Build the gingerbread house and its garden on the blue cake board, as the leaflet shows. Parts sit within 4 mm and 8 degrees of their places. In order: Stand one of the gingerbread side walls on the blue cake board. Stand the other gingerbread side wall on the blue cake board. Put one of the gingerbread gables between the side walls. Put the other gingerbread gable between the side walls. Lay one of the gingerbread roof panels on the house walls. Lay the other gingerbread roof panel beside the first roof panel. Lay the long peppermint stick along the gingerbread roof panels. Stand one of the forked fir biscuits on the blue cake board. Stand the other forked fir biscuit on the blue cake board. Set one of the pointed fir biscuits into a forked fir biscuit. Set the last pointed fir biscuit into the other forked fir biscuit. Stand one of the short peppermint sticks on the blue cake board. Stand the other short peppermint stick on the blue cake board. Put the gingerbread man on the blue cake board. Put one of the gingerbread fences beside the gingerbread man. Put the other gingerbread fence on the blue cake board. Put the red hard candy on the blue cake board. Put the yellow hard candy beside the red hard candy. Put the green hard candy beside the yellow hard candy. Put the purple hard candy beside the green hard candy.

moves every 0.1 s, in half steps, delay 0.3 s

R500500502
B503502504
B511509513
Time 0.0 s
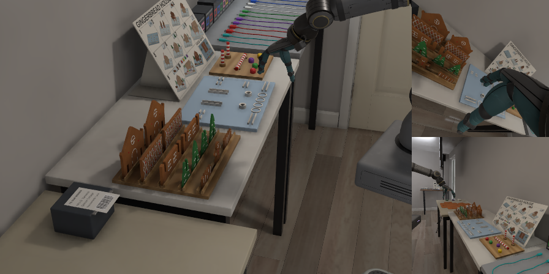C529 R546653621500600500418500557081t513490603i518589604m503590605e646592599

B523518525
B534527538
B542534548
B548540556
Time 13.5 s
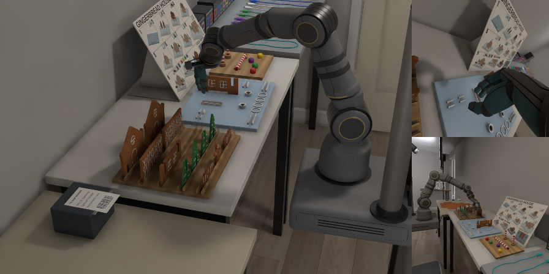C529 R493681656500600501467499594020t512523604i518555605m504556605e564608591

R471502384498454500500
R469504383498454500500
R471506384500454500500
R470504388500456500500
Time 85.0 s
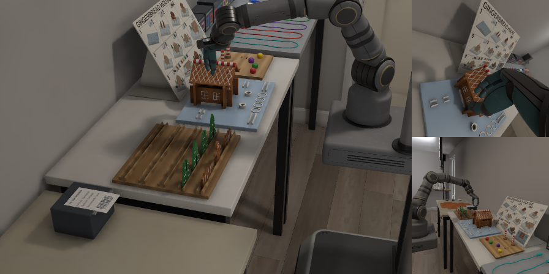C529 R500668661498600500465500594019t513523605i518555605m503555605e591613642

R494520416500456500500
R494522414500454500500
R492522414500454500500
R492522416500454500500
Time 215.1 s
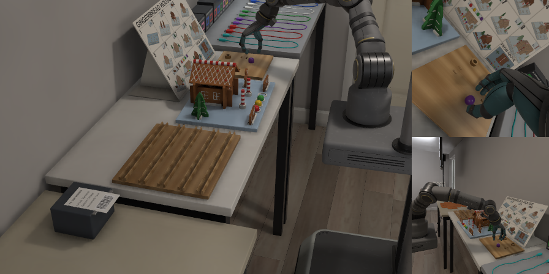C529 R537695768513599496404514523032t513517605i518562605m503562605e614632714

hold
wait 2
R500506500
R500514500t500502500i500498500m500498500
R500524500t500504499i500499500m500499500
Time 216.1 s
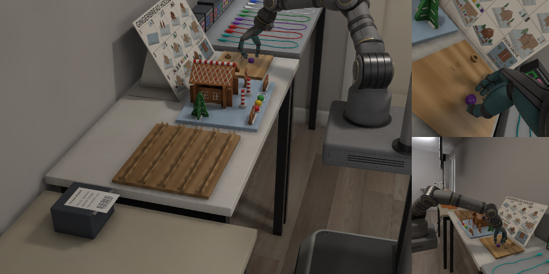C529 R537700769513599496404514524029t513519604i518560605m503561605e614635716

R498504500t500503500i500496500m500496500
R500502500500500500500t500503500i500496500m500496500
Rt500503500i500496500m500496500
Rt500498500i500501500m500495500
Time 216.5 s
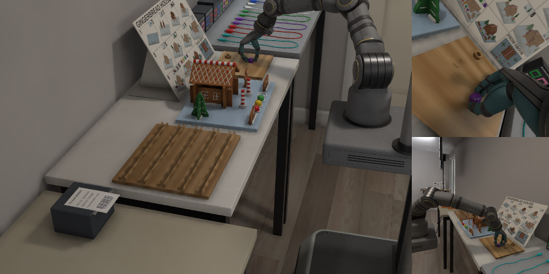C529 R536704769513599497404513525021t513523604i518556605m503557605e614636717

Rm500498500
Rt500505499i500497499m501500500
R500492500t500508498i500496499
R501482496
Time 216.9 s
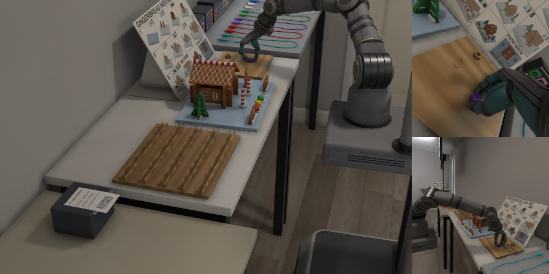C529 R536704769513599497404513524019t513522605i518555605m503552605e614636717

R501462484500504500500t500506499m500499499
R504448466500508500500m500498499
R505444436500514500500t501504500
R507448408500520500500
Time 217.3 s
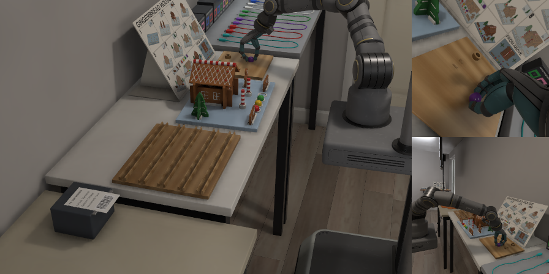C529 R536702768513599497404513524017t513524604i518554605m504554606e614636717

R507458386500524500500
R510466376500526500500
R511474374500526500500e504416389
R511478374498526500500e496426378
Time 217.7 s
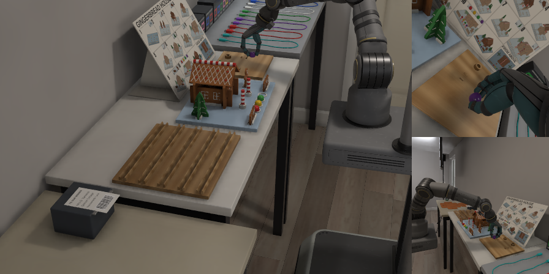C529 R537693757512599496407513533017t513524605i518554605m504554605e617625710

R509482372498526500500
R509486374498526500500
R510492380498524500500
R510500392498524500500e459484333
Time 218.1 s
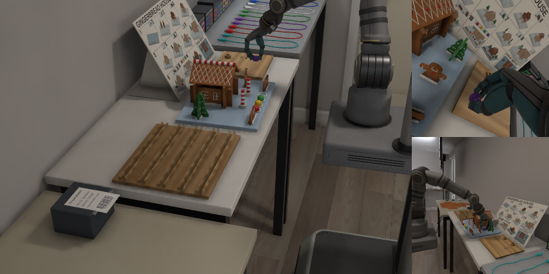C529 R539688735511599494413512548017t513524605i518554605m504554605e619610691

R507508408498520500500e462500350
R505510420500518500500e477510383
R506518430500514500500
R505528436498514500500
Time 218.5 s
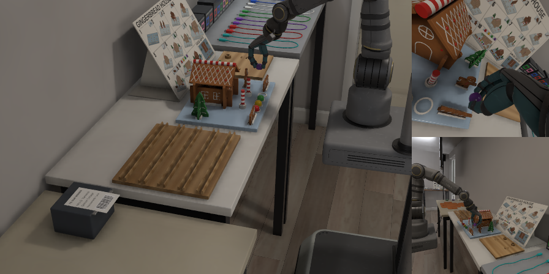C529 R541688714510599492421513560017t513524605i518554605m504554605e614603664

R503542448498510500500
R502550462498508500500
R501548480
R501536492500502500500
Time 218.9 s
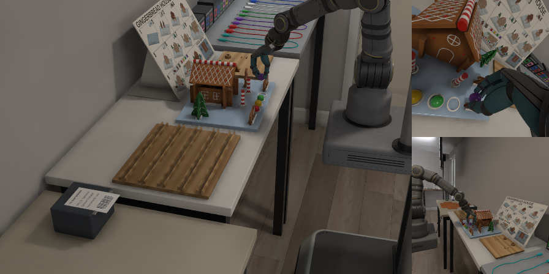C529 R542691701509599491427512567017t513524605i518554605m504554605e611605645

R498520500
Rt501505498
R498502502
hold
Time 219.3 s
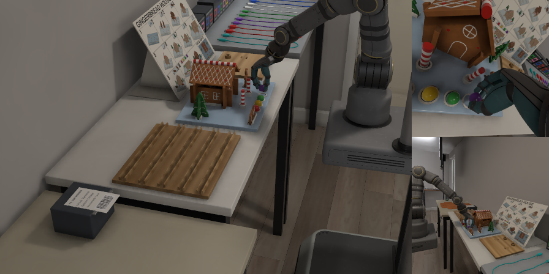C529 R542699697509599491429513569017t513524605i518554605m504554605e609606644

hold
R502508502
R504514501
R504520501
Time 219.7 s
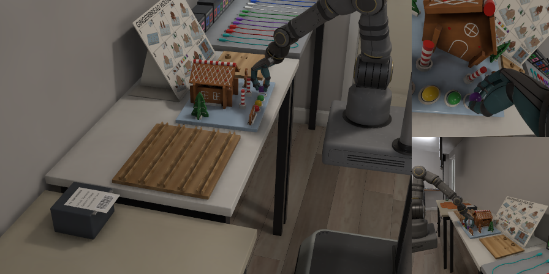C529 R542700697509599491429513569017t513524604i518554605m504554605e608606645

R502518500
R500514502
hold
hold
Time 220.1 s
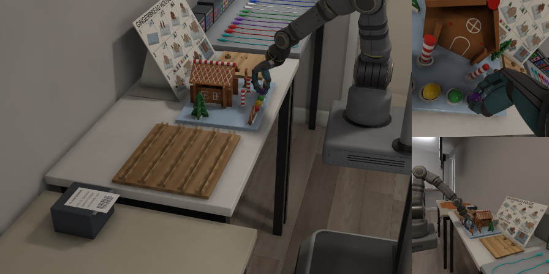C529 R542702697509599491429513569017t513524604i518554605m504554605e608606645

hold
Rt501504499i500499500
Rt500501500m500499500
Rt500499500i500501500m500501500
Rt500499500i500502500m500502500
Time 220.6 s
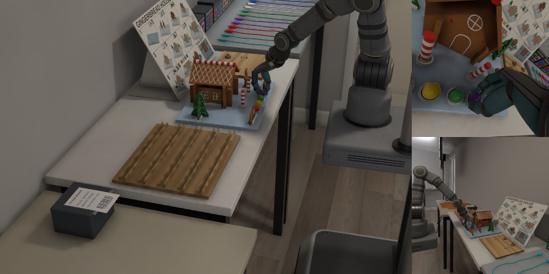C529 R542703697508599491429512569017t513524604i518553605m504553605e607606646

Rt500499500i500503500m500503500
Rt500499499m500503500
Rt500499500i500503501
Ri500504501m500503501
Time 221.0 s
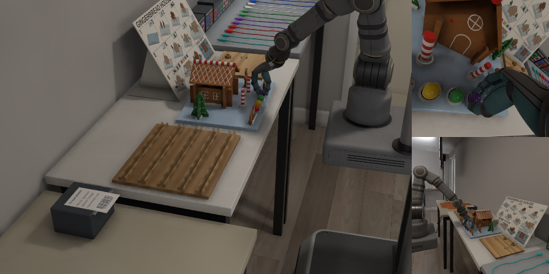C529 R542703697508599491429512569019t513522604i518554604m504553605e607606646

R500500502t500498500i500506501m500505501
R500492502t500497500i500510501m500509501
R500480502i500510501m500510501
R500456502i500503500m500505500
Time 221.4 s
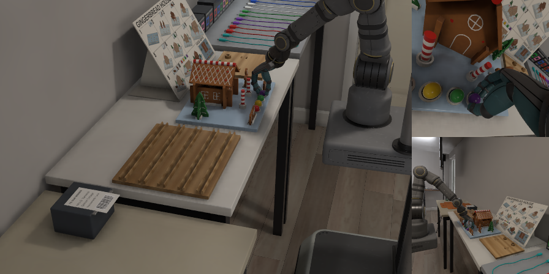C529 R542703697509599491429512569022t513521604i518554604m504555604e607606646

R500432500t500497500i500501500m500502500
R498406498502504500500t500491500i500506500m500505500
R497388491504510503500t500486500i500512500m500511500
R493388481507520505500t500483500i500516500m500515500
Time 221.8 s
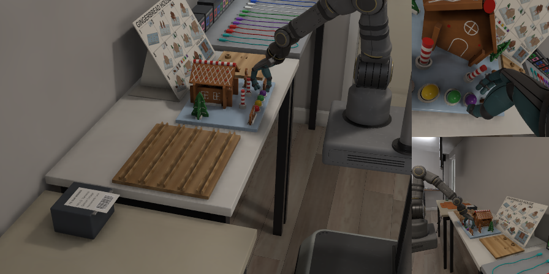C529 R543699698509599491429513569033t513518604i518563605m504564605e609606645

R491400470511530508500t500484501i500517500m500517500
R489424468513532510500t500484499i500513500m500516500
R490444472511530508500i500508499
R493464481507522507500i500504499
